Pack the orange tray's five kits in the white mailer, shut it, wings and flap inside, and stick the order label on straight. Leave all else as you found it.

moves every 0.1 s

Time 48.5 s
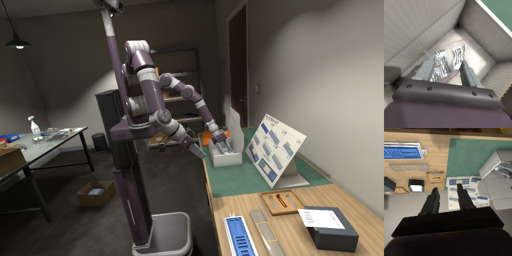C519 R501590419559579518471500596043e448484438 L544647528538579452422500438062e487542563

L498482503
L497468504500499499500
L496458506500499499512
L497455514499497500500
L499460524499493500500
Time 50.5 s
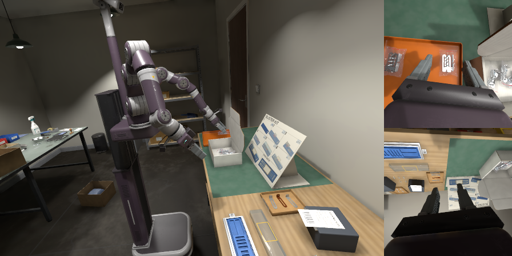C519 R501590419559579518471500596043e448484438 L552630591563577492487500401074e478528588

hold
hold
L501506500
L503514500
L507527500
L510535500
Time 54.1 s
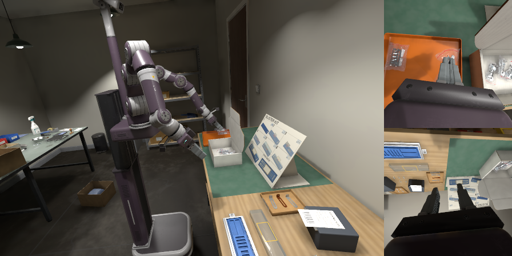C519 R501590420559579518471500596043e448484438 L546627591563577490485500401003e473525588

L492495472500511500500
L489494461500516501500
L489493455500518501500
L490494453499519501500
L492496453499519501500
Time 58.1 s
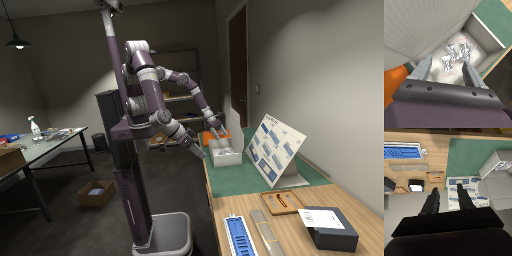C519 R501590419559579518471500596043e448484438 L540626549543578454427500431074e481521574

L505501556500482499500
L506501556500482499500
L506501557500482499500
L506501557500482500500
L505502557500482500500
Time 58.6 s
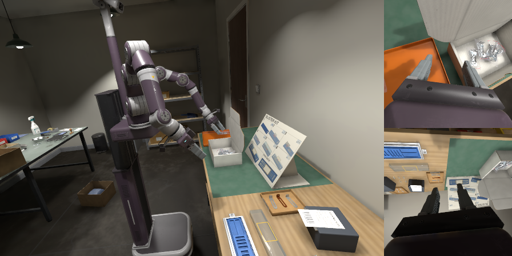C519 R501590419559579518471500596043e448484437 L544626577556577469452499412074e478522587

L505501557500482499500
L505500557500482499500
L505501557501482499500
L506501558501482499500
L506502558501482499500
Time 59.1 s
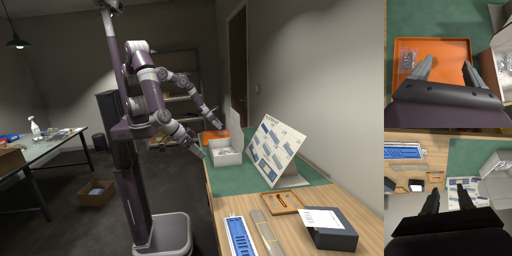C519 R501590419559579518471500596043e448484438 L547627607564576488481500402074e476525598

L506503557500483499500
L507504555500484499500
L507504551501485500500
L506503539501488500500
L503502527501492499500
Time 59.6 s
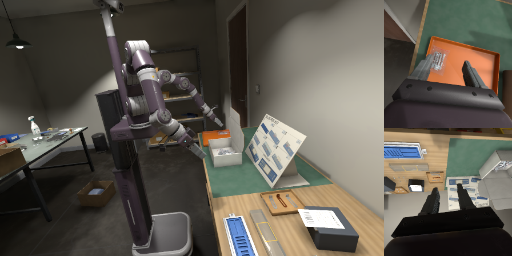C519 R501589420559579518471500596043e448484438 L551630631565576503505499400074e477530607

L501501513501496499500
L499500505
hold
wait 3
L499499499
hold
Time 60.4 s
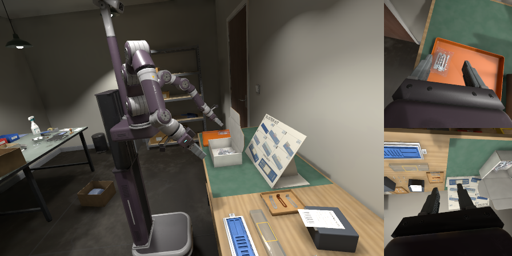C519 R501590420559579518471500596043e448484438 L552630633566575505508500400074e477532608

hold
hold
L500506501500500500492
L502514502500501500500
L503527504500502500500
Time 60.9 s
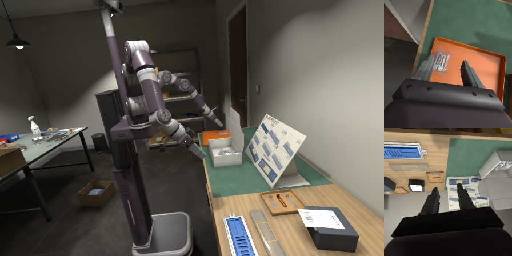C519 R501590419559579518471500596043e448484438 L552633633565576505507500400066e477535609

L505535506500502500500
L504536505500502500500
L504530503
L504521501500501499500
L504514500
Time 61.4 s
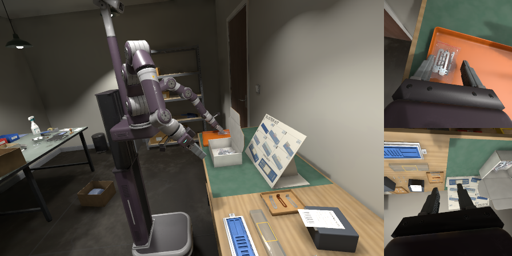C519 R501589420559579518471500596043e448484438 L555649635565576502504500400066e480551611

L502508500
hold
hold
hold
L499499500500500500460
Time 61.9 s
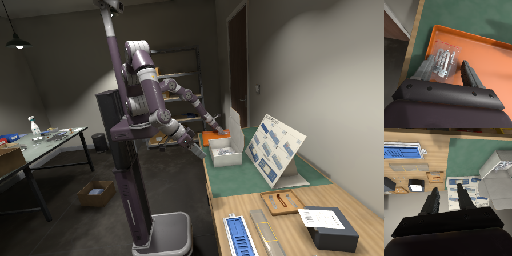C519 R501590420559579518471500596043e448484438 L556651635566575502504500400066e480554611

L498499500500500500460
L497499500500500500460
L497499500500500500490
L498499500500500500490
L498499500500500500490
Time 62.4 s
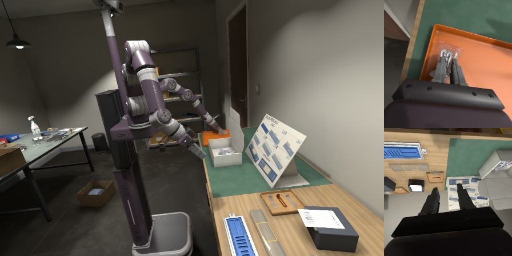C519 R501590420559579518471500596043e448484438 L555651635565576503504500400015e480553611

L497499499500500500492
L497498499500500500492
L499492500
L500482500
L501467498
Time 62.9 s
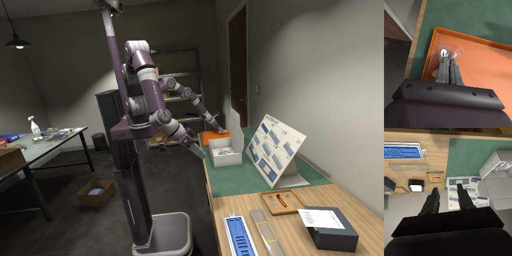C519 R501590420559579518471500596043e448484438 L555646635565576503504500400006e480550611

L499456494
L493454484
L487461474
L486473474
L490484481
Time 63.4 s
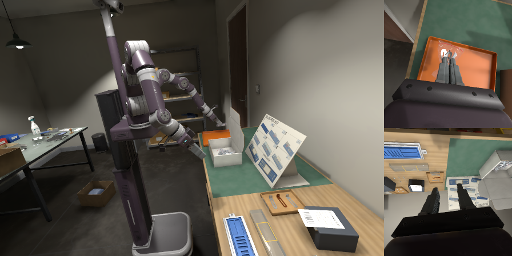C519 R501590419559579518471500596043e448484438 L550628625566575503504501400006e476530605

L495494491
L498498497
hold
hold
hold
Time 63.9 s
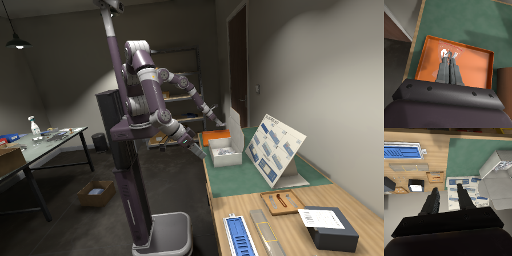C519 R501590420559579518471500596043e448484438 L550627624565576503504500400006e475528603

hold
hold
L498499492500503500500
L497498481500506501500
L494497465500511502500
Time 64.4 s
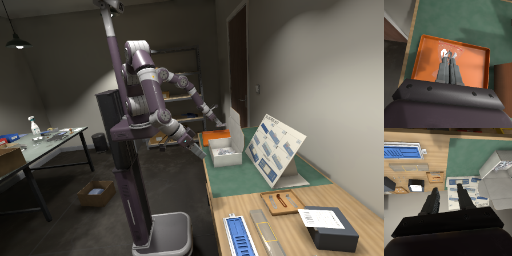C519 R501590420559579518471500596043e448484438 L549627619565576499498500400006e475527602

L492496453500515502500
L491495445500518502500
L491495444500519503500
L491496444500520503500
L491496445500520502500
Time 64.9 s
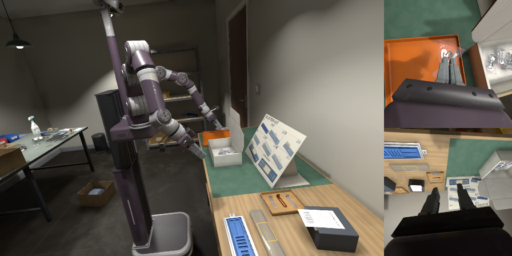C519 R501590419559579518471500596043e448484438 L544625591558579480467501406006e476521593

L491496446500519502500
L490496446500519502500
L490496447500519503500
L490495447500520502500
L490496448501520502500
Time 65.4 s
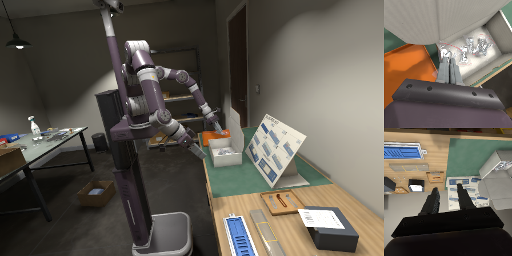C519 R501590419559579518471500596043e448484438 L540623563545582464437500422006e479516582

L490497449501520502500
L491498449501519502500
L491503451501518502500
L495521464500513501500
L499540478500507500500
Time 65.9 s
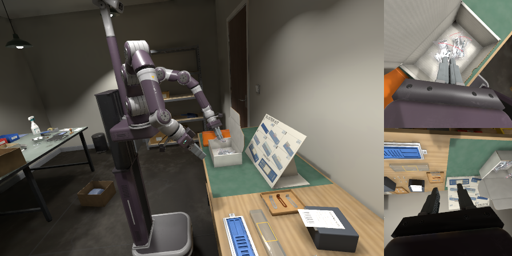C519 R501590419559579518471500596043e448484438 L536629540531584455418500443006e483518570

L501546490499503500500e513543493
Re500501501 L501542495e511539496
L500531499
L500520501500499499540
L499511501500499499540
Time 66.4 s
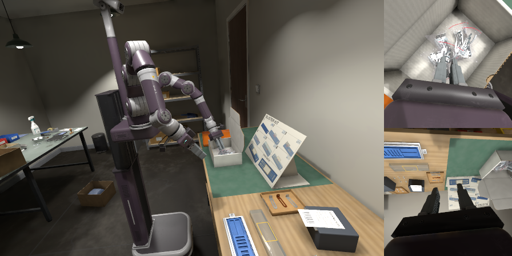C519 R501590419559579518471500596043e448484438 L537646538530584454417500444029e488535568

L499506501500500500540
L500502501500500500517
hold
hold
hold
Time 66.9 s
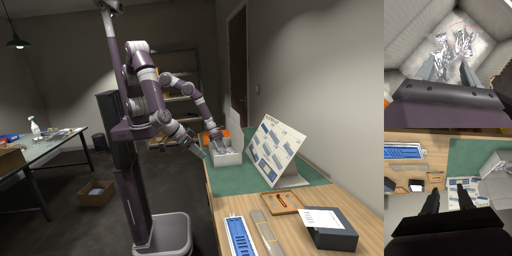C519 R501590419559579518471500596043e448484438 L537647538530584454417499445061e488537568

hold
hold
hold
hold
hold
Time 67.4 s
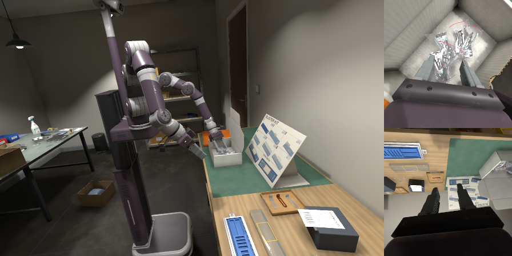C519 R501590419559579518471500596043e448484438 L537647538530584454417500444061e488537568

L498499502
hold
hold
hold
hold
hold
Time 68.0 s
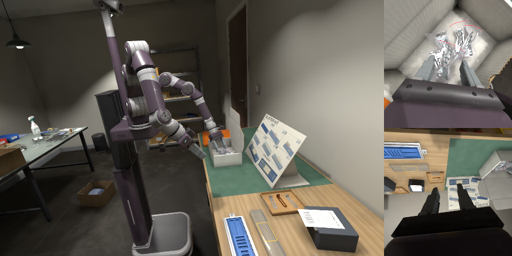C519 R501590419559579518471500596043e448484438 L537647538530584454417500444061e488537568

hold
hold
hold
hold
hold
hold
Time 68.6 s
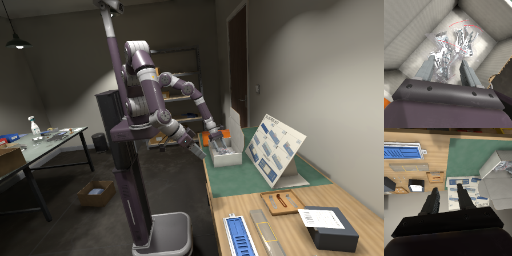C519 R501590419559579518471500596043e448484438 L537647538530584454417500444061e488537568

hold
hold
hold
hold
hold
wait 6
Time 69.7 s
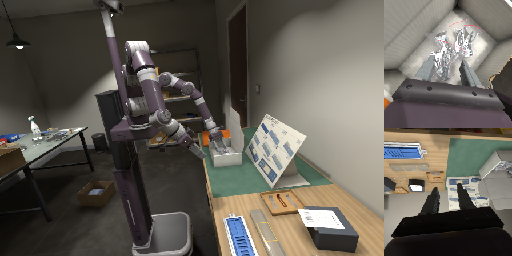C519 R501590419559579518471500596043e448484438 L537647538530584454417500444061e488537568

hold
hold
hold
hold
hold
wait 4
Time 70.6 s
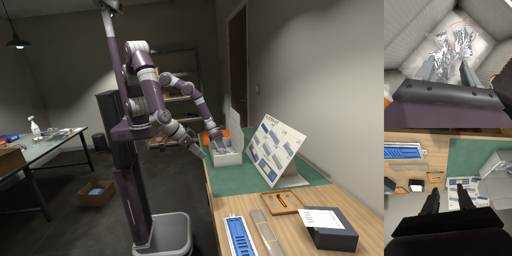C519 R501590419559579518471500596043e448484438 L537647538530584454417500444061e488537568

hold
hold
hold
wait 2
R506498502500497499500 L499491501
R516497504500494498500 L498480502
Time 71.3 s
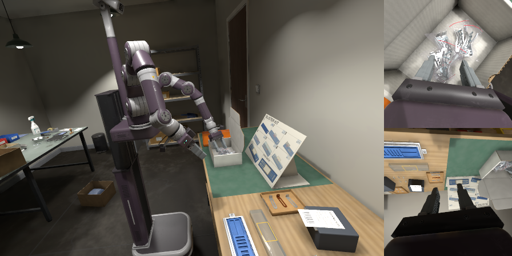C519 R502589420559578519469500595043e449484438 L537646538530584454417500444061e488536568

R529495506500489496500 L497465504
R539494509500485494500 L496453506500500500482
R543494514500482494500 L495447511
R543494518500482494500 L493449518500501500500
R542494522500482495500 L490454529
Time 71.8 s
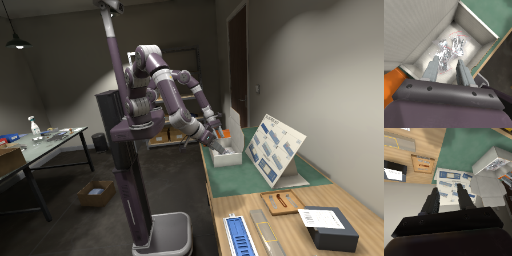C519 R521588425558574535445503584043e460490436 L535623543531584455417501444043e483515571

R539495525500481496500 L487461539500502501500
R536496529500481497500 L486465545
R534497531501481497500 L486468546501502501500
R531497532500481498500 L486469546501502501500
R528499534500481499500 L486468546500502501500
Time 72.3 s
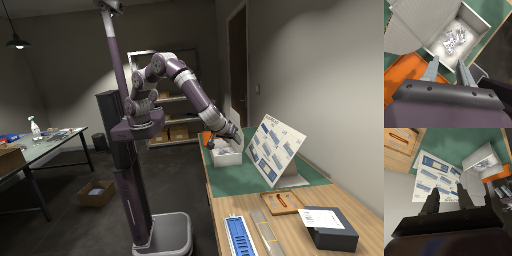C519 R540586439545571554420505560043e474498439 L529605564530584455416501446043e475498584

R524500537499481500500 L486468546500502501500
R522501539499481500500 L485469547501502501500
R519501540498481501500 L485469546501502501500
R516502540497481501500 L486471543
R512503540496482502500 L490478533500502502500
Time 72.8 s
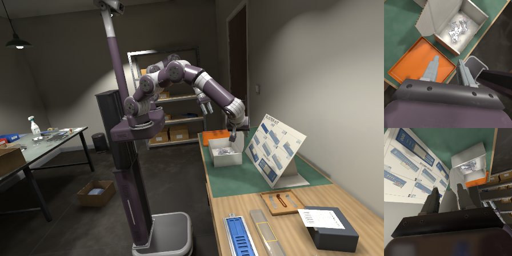C519 R552588459523574563404504529043e487506447 L523589588529584454414501448043e465488595

R509504541496482503500 L493485523
R507505541495483503500 L496492512
R505505538495484502500
R502503529496488502500
R500502520497492501500
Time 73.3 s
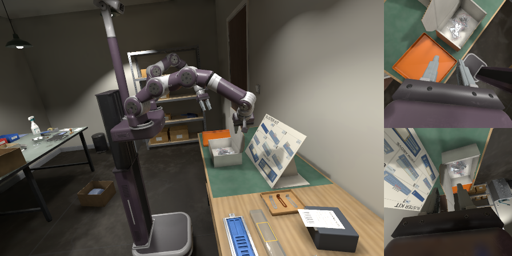C519 R555590478500580560400500500043e495513459 L521585594526585454414500450043e463486598

R499501510498496500500
hold
R499498499500500500500
hold
hold
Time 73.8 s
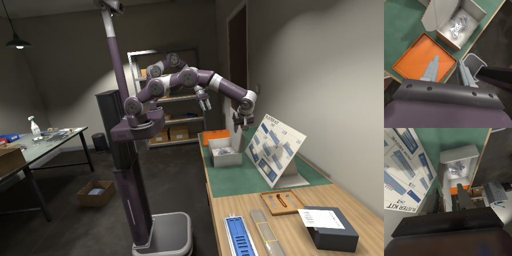C519 R555591481498581558400500496043e496513461 L521585594526585454413500450043e463486598

hold
hold
R498499500 L498499499
hold
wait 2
L499499500504510494500
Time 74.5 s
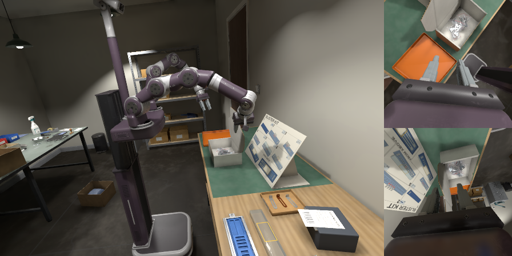C519 R555591481498581558400500496043e496513461 L521585593526585454413501451043e463486597

L499499500507521488500
L499499500510532482500
L499499500512540479500
L499499500514543477500
L499499500514544477500
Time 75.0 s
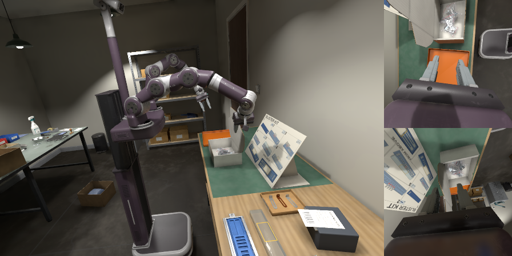C519 R555591481498581558400500496043e496513461 L521585593527585454409538516043e462487597

L498499499514544477500
L499499500513542478500
L499499500511537480500
L499499500509528485500
L498500500508515491500
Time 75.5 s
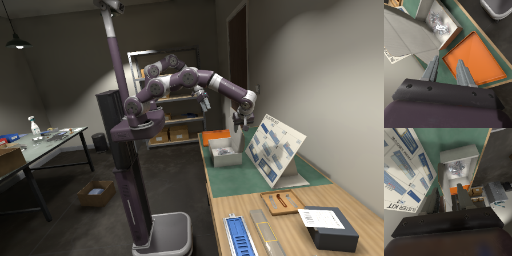C519 R555591481498581558400500496043e496513461 L521585593527585455454553572043e461489596

L498502500508504495500
L498504500510498495500
L498505501514497493500
L498506502517496493500
L499506503518496493500
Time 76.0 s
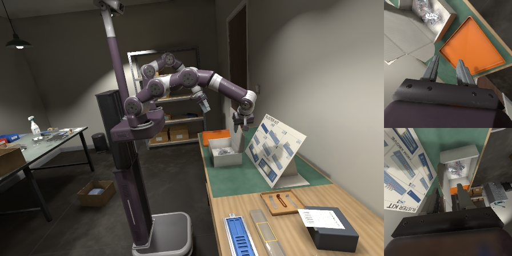C519 R555591481498581558400500496043e496513461 L521588594537590476457540581043e456486590

L500506504518496493500
L501505504518497493500
L503504505519498493500
L504503505519498494500
L505503504518499494500
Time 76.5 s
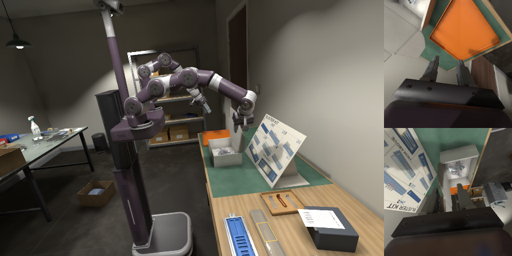C519 R555591481498581558400500496043e496513461 L522591596548587507456517588043e452486582

L506502504518501493500
L508500504518503492500
R498499500 L509498503518505492500e501511491
L510498501517507492500e507508493
L512498500515508492500e510507496
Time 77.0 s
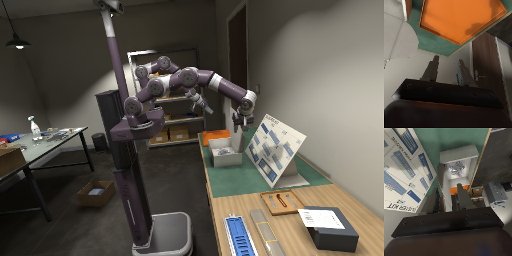C519 R555591481498581558400500496043e496513461 L527591598561574528465493593043e452491577

L513497498514510491500e509508497
L514496497513512491500e510508499
Re501502500 L513495495511514492500e513505502
L513496494509515493500e512505504
L513497493508517494500
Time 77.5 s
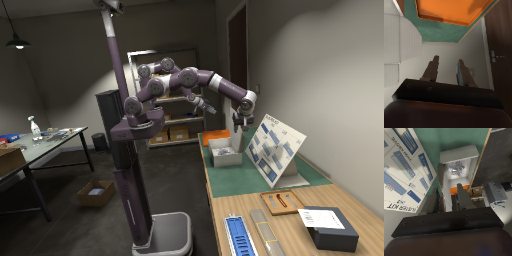C519 R555591481498581558400500496043e496513461 L535590596577558526485477596043e457494577

L513497492507518495500
L511497491506518496500
L510498491505519498500
L509499491505519499500
L508500491504519501500
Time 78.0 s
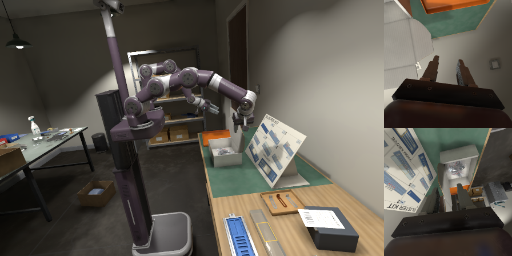C519 R555591481498581558400500496043e496513461 L541589590585553504516467593043e459497581

L508500491503519502500
L507500491503519503500
L506500492503519504500
L505501492503519505500
L505501493502519506500
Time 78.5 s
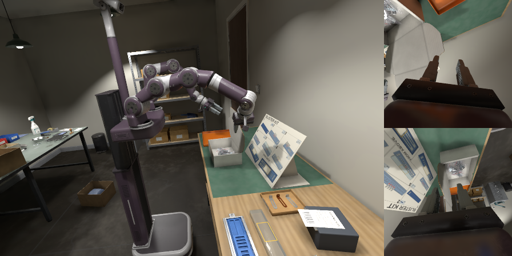C519 R555591481498581558400500496043e496513461 L545590585578559479548465580043e464497587

L504501494502519507500
L504501494502518508500
L503501494502518508500
L502501494502518508500
L502501494502518508500
